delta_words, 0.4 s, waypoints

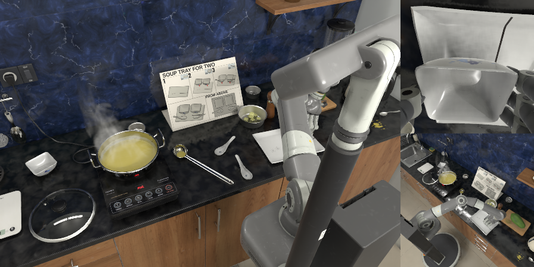R 461 1008 1202, -34 93 -11, 32 0 -95, 95, tips 0 -64 176, 30 51 178, 0 54 178, -30 57 178. Base. Camera 1086, -1 66 75, 100 1 0

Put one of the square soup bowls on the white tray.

R left 1 down 23 tipaway 0 close 15t500513500i500495500m500490499r500489500
